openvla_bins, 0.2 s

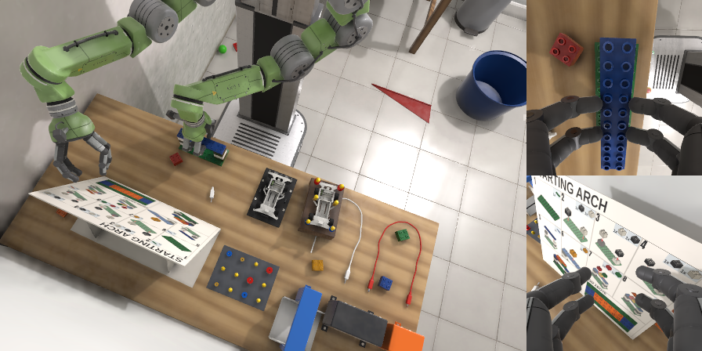R -436 -12 869, 15 88 46, -96 24 -13, 50, tips 18 -33 147, 18 33 147, -18 33 147, -18 -33 147. L -200 -109 1114, -4 34 94, 37 -87 33, 26, tips 18 22 130, 18 -20 130, -18 -20 130, -18 21 130. Base. Camera 1088, 5 -34 -94

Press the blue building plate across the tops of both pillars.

128 128 128 128 128 128 101 128 128 128 128 128 128 128 128 128 128 128 128 128 128 128 128 128 128 22 128 128 128 128 128 128 128 128 128 128 128 128 128 128 128
